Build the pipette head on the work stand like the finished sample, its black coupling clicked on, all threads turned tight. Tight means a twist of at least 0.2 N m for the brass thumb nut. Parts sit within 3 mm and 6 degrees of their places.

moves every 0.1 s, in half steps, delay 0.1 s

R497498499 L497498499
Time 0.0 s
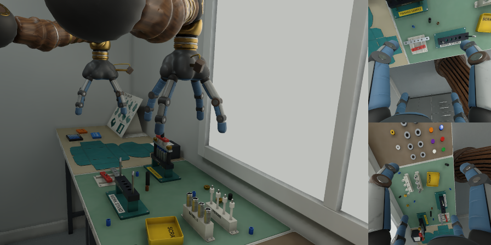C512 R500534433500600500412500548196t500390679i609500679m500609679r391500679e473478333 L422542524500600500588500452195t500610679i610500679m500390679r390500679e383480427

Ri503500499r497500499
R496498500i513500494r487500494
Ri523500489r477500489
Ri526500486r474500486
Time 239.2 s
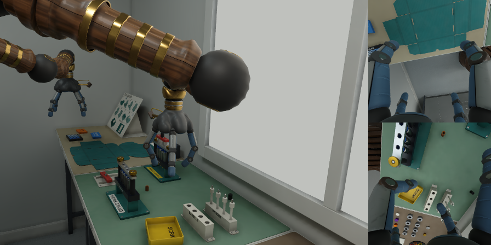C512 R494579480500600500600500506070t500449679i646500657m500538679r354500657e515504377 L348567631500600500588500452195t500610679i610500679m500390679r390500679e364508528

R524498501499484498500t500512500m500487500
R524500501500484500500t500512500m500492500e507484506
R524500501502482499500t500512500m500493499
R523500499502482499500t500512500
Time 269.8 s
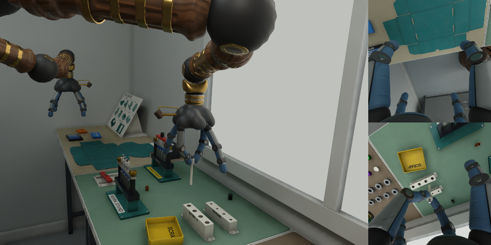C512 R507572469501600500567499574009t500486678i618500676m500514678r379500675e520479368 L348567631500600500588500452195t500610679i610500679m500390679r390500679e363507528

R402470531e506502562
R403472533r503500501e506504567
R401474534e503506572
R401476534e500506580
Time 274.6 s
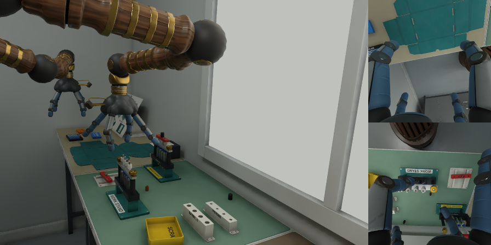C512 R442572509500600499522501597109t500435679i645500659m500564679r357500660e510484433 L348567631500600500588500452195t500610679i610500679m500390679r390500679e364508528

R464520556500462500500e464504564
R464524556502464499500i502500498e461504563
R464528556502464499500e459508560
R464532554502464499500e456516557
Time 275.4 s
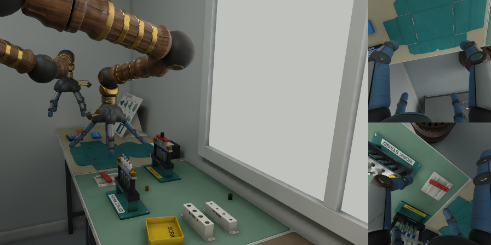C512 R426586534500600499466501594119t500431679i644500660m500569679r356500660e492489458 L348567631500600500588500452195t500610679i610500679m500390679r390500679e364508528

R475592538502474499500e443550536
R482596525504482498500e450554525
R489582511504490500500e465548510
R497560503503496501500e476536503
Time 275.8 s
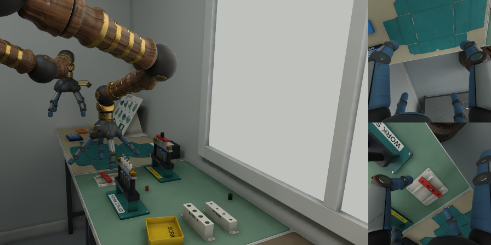C512 R420606544500600499447501585119t500431679i644500660m500569679r356500660e480499467 L347567631500600500588500452195t500610679i610500679m500390679r390500679e364508528

R501532497
R500510496
hold
R499498498502500499500
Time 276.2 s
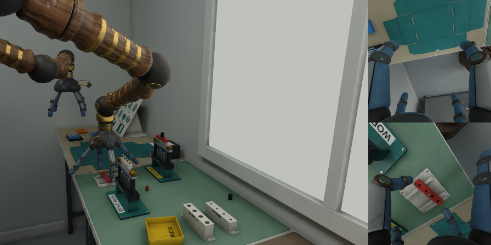C512 R420615545500600499445501584119t500431679i644500660m500569679r356500660e477503467 L348567631500600500588500452195t500610679i610500679m500390679r390500679e364508528

R499498498
hold
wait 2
R501498497
R503498497
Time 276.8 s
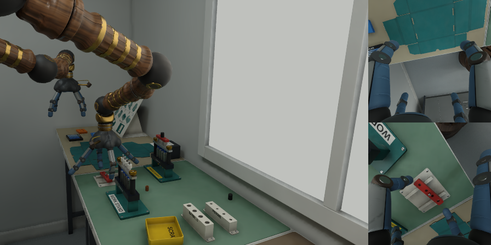C512 R420615545500600500445500584119t500431679i644500660m500569679r356500660e477503467 L347567631500600500588500452195t500610679i610500679m500390679r390500679e364508528

hold
hold
hold
R498510496
R498522496
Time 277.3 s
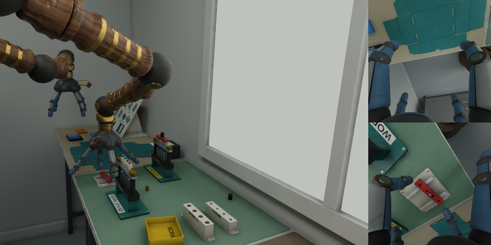C512 R420615545500600500445500584119t500431679i644500660m500569679r356500660e477503467 L347567631500600500588500452195t500610679i610500679m500390679r390500679e364508528

R498526496
R500524496
R500516496
R501504497
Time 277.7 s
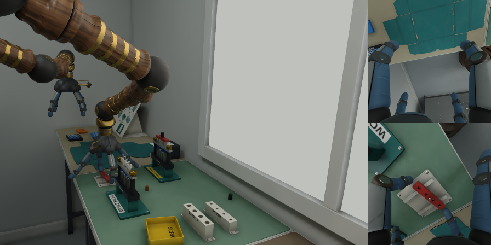C512 R420620544500600500445500584119t500431679i644500660m500569679r356500660e475507466 L347567631500600500588500452195t500610679i610500679m500390679r390500679e364508528

hold
R501498497
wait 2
Rt500505500i502500498m500495500r498500498
hold
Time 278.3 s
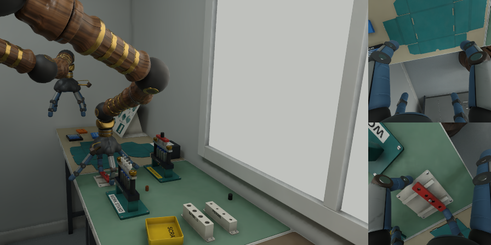C512 R420621544500600500445500584119t500431679i644500660m500569679r356500660e475507466 L347567631500600500588500452195t500610679i610500679m500390679r390500679e364508528

Rt500505500m500495500
Rt500505500m500495500
Rt500505500m500495500
Rt500505500m500495500
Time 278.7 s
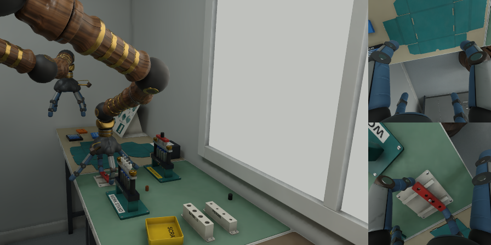C512 R420621544500600500445500584106t500438679i642500661m500563679r357500661e475507466 L347567631500600500588500452195t500610679i610500679m500390679r390500679e364508528

Rt500503499
Rt500507498i501500499m500489498r499500499
Rt500512497i497500503m500482496r503500503
Rt500513497i493500505m500480495r507500506
R501484497t500514497i492500506m500480496r508500506
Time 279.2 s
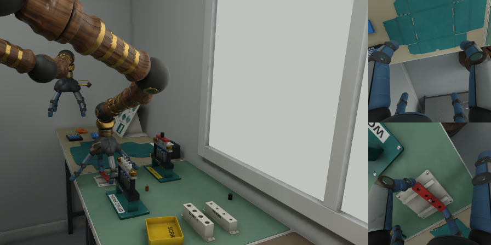C512 R420621544500600500445500584103t500440679i640500663m500562679r360500663e475507466 L347567631500600500588500452195t500610679i610500679m500390679r390500679e364508528

R500460496i492500506r508500506e508480503
R501432493i492500505r507500505e519464503
R504408490i492500505r507500504e528452499
R510396483e536448492
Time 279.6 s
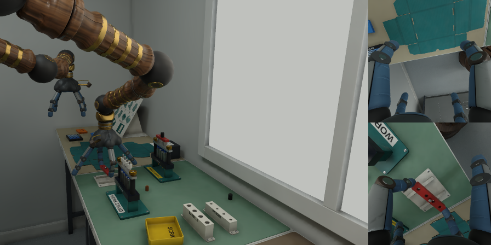C512 R420610544500600500445500584102t500440679i630500670m500561679r369500669e478502466 L347567631500600500588500452195t500610679i610500679m500390679r390500679e364508528

R515394474i493500504r504500502e541446483
R523402461498502501500r506500503e545450473
R531408449498504501500i495500503r507500504e548452465
R537420437498504501500e554456452
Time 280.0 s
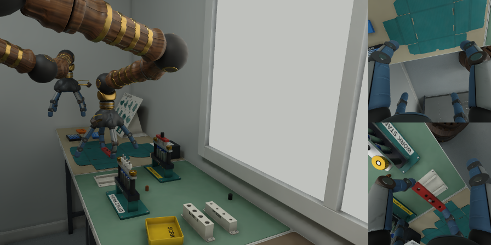C512 R425588537500600501446499584102t500440679i622500674m500561679r376500673e488490462 L347567631500600500588500452195t500610679i610500679m500390679r390500679e364508528

R544432428498504501500i497500501r505500502e555464443
R549444419498504501500e556470432
R553458414498504501500e555474424
R556470410498506501500i497500501r503500501e551478419
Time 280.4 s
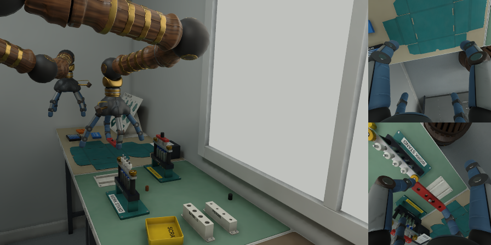C512 R436574519500600501449499586102t500440679i619500676m500561679r382500676e505479443 L348567631500600500588500452195t500610679i610500679m500390679r390500679e364507528

R556478408498506501500e547484414
R554490409498506501500e542488412
R552506414e534496415
R539520432498504501500
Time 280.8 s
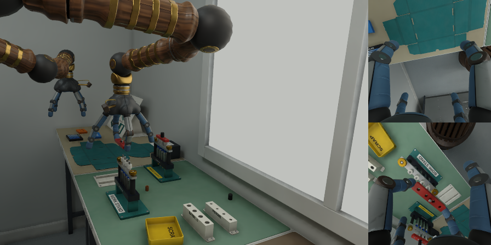C512 R447571502500600501452499588102t500440679i617500677m500561679r384500677e513476428 L348567631500600500588500452195t500610679i610500679m500390679r390500679e364508528

R521532461
R508532484
R500516496
R497502499
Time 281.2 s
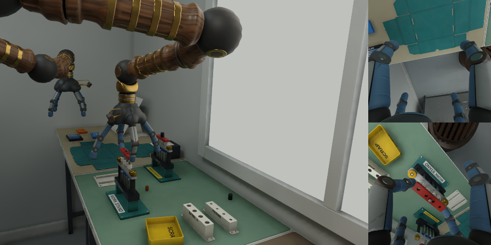C512 R452578495499600501454499589102t500440679i616500677m500561679r384500677e517479417 L348567631500600500588500452195t500610679i610500679m500390679r390500679e364508528

hold
R497498497499500498500
hold
hold
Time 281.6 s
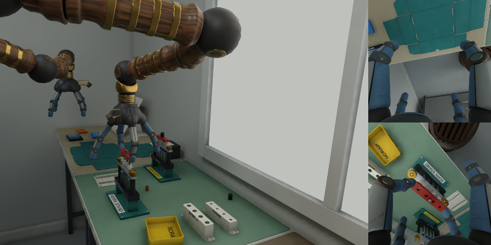C512 R452578495500600500453500588102t500440679i616500677m500561679r384500677e517479418 L348567631500600500588500452195t500610679i610500679m500390679r390500679e364508528

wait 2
R498498501
hold
R496500500
hold
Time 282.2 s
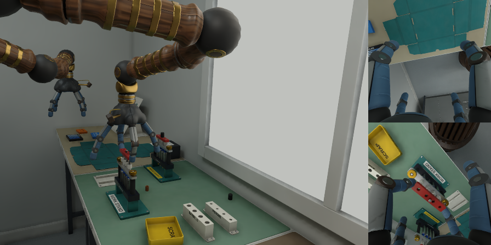C512 R452578495500600500453500589102t500440679i616500677m500561679r384500677e516479418 L348567631500600500588500452195t500610679i610500679m500390679r390500679e364508528

hold
R499506498499500503500
R499514498
R499514498499500503500
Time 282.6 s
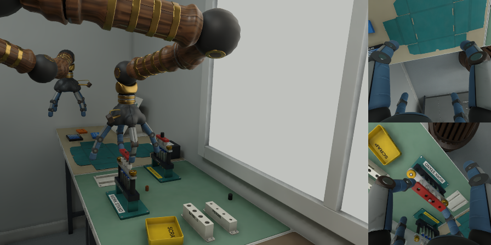C512 R452579495499600500454500589102t500440679i616500677m500561679r384500677e516480418 L348567631500600500588500452195t500610679i610500679m500390679r390500679e364508528

R497510499
R497506499
R497502499
hold
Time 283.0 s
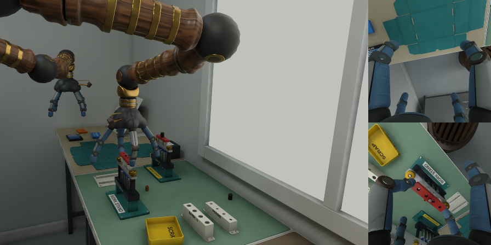C512 R452581495498600499453500589102t500440679i616500677m500561679r384500677e516482418 L348567631500600500588500452195t500610679i610500679m500390679r390500679e364508528

hold
R497506499
R497512499
R497508499
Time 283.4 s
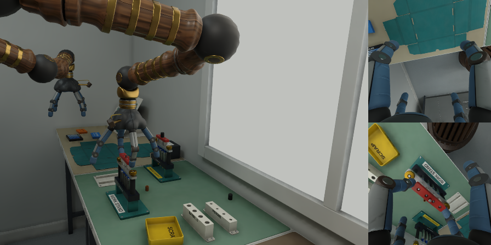C512 R452583495498600499453500589102t500440679i616500677m500561679r384500677e516483418 L348567631500600500588500452195t500610679i610500679m500390679r390500679e364508528

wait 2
R499500498t500510498m500485497
R499498498t500503499m500495499
R499498498t500499500m500501500
Rt500499500m500501500
Rt500498500m500502500
R497496499t500498500m500502500e499496507
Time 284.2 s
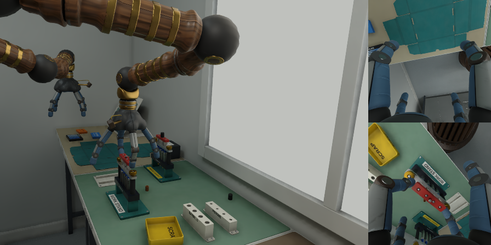C512 R452583495498600499453500589106t500438679i616500677m500563679r384500677e516483418 L348567631500600500588500452195t500610679i610500679m500390679r390500679e364508528

R499480498t500496500m500504500e500484506
R504466500502502499500i502500499r498500499
R525460503501506497500i515500492m500502500r485500492
R546462503502512495500i517500491r479500489
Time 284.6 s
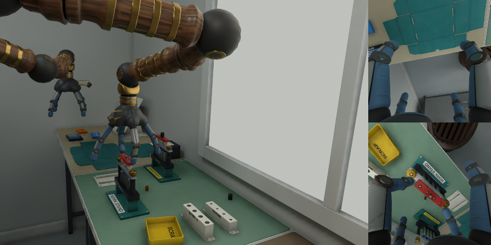C512 R454577496499600500455500590113t500434679i620500675m500567679r381500675e517479416 L348567631500600500588500452195t500610679i610500679m500390679r390500679e364508528

R550470506504512494500t500499500i517500490r482500490
R541482505502510495500i516500489r484500489
R522492502i512500490r493500494
Ri509500493r491500492
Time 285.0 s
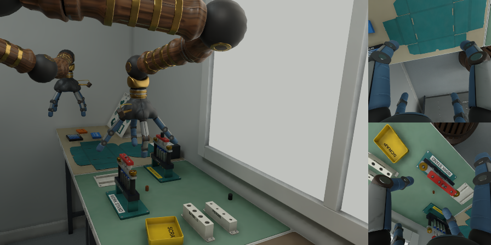C512 R464573497502600501462500593114t500433679i641500662m500567679r361500664e518475412 L348567631500600500588500452195t500610679i610500679m500390679r390500679e364508528

R497498499i505500496r495500496
Rr495500496
Rm500501500
Rt500494502i495500504m500507502r503500502
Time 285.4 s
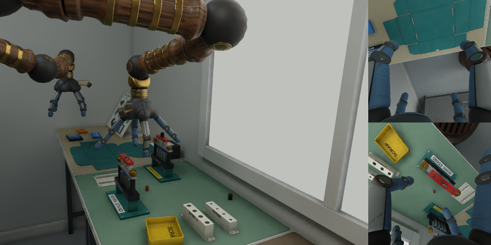C512 R464573497502600501462500593114t500433679i646500658m500567679r357500660e518475412 L348567631500600500588500452195t500610679i610500679m500390679r390500679e364508528

Rt500480503i484500511m500520503r514500510
Rt500470503i473500517m500533502r526500516
Rt500469499i476500513m500535498r523500512
Rt500477497i480500508r518500507
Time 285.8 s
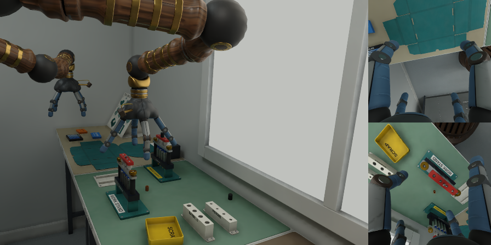C512 R464573497502600501462500592164t500408682i624500674m500592682r377500675e518475412 L348567631500600500588500452195t500610679i610500679m500390679r390500679e364508528

Rt500487497i490500503
Rt500493498m500504499r504500501
Rm500502500
Rt500499500
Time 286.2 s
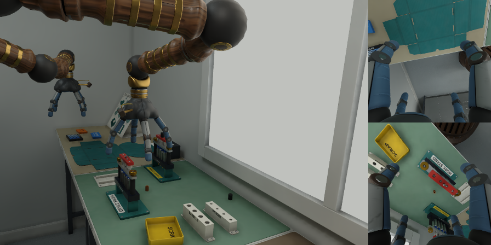C512 R464573497502600501462500592196t500390679i610500679m500609679r390500679e518475412 L348567631500600500588500452195t500610679i610500679m500390679r390500679e364508528

Rt500506500i497500500m500497500r503500500
R502492499t500512500i491500500m500490500r509500500
R504486498502502499500t500512500i488500500m500488500r512500500
R504484498t500509500i489500500m500489500r511500500e501486502
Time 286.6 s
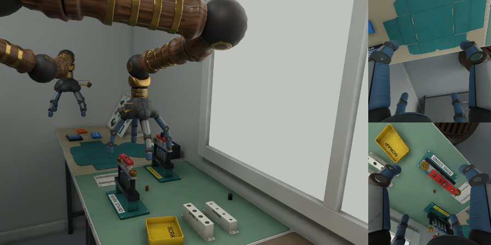C512 R464572497503600501462500593185t500398679i604500679m500603679r396500679e519475412 L348567631500600500588500452195t500610679i610500679m500390679r390500679e364508528

R504484500t500506500i489500500m500489500r511500500e499488507
R504484500499502498500t500505500i489500500m500489500r511500500
R506484500t500505500i489500500m500489500r511500500
R513490501501504497500t500506500i489500500m500489500r511500500
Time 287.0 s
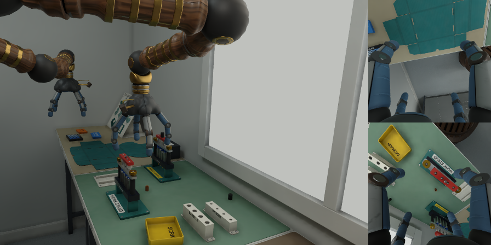C512 R466569497503600502464500593162t500407679i590500679m500589679r410500679e519472412 L348567631500600500588500452195t500610679i610500679m500390679r390500679e364507528

R522494502503506497500t500507500i489500500m500489500r511500500
R527496502503506497500t500508500i489500500m500489500r511500500
R529496501503508497500t500509500i488500500m500488500r511500500
R527498502503508497500t500509500i488500500m500488500r512500500
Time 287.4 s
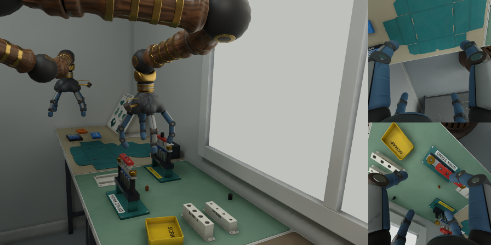C512 R471568498506600503468499595141t500416679i577500679m500576679r424500679e520471409 L348567631500600500588500452195t500610679i610500679m500390679r390500679e364507528

R528498504501506497500t500509500i488500500m500488500r512500500
R529502503501506497500t500509500i488500500m500488500r512500500
R529504503503508497500t500509500i488500500m500488500r512500500e501496497
R529508503502508495500t500511500i488500500m500488500r512500500
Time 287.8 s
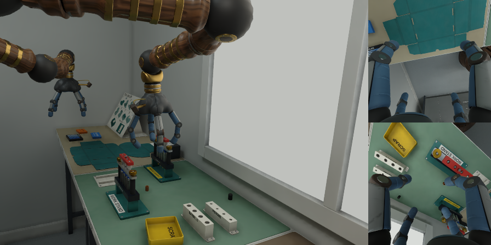C512 R478568499507600504473498596115t500428679i562500679m500562679r437500679e520471407 L348567631500600500588500452195t500610679i610500679m500390679r390500679e364507528

R529508503502508495500t500512500i488500500m500487500r512500500
R529508503505508496500t500512500i487500500m500487500r513500500
R531508502505508496500t500512500i487500500m500487500r513500500
R529508503503508497500t500512500i487500500m500487500r513500500
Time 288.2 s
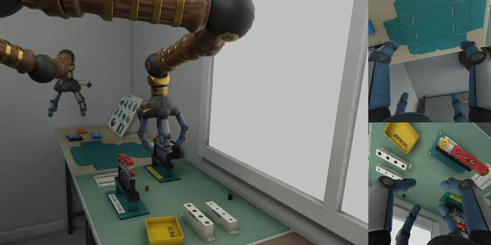C512 R486570500511599506479496598086t500442679i548500679m500547679r452500679e520471405 L348567631500600500588500452195t500610679i610500679m500390679r390500679e364508528

R529510503503506497500t500512500i487500500m500487500r513500500
R529512503503506497500t500512500i487500500m500487500r513500500
R529512503503508497500t500512500i487500500m500487500r513500500
R529510503502508495500t500512500i493500499m500493499r507500499
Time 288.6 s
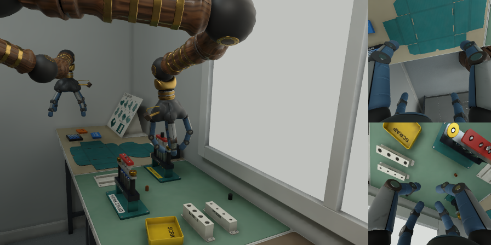C512 R493573501513599507484495599056t500457679i533500680m500532680r467500680e521473403 L348567631500600500588500452195t500610679i610500679m500390679r390500679e364508528

R529510501502508495500t500513500i493500499m500494499r507500499
R527512502503506497500t500513499
R529512503505506496500t500501498i495500498m500494498r506500498e499508498
R529512503505508496500t500504497i490500496m500490496r511500496e499506503
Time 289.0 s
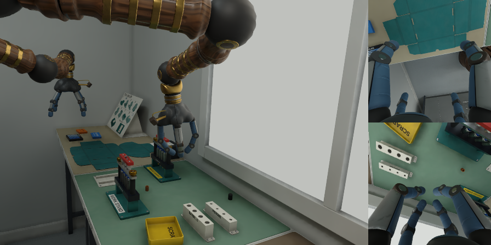C512 R500576502516598508489493599033t500473679i525500679m500525679r475500679e521475402 L348567631500600500588500452195t500610679i610500679m500390679r390500679e364508528

R529512503503508497500t500501500i501500500m500501500r499500500
R528514504503508497500t500505499i496500498m500497498r503500498
R525512503503506497500t500508498i492500496m500493496r507500496
R515506500t500510496i486500493m500486493r514500493
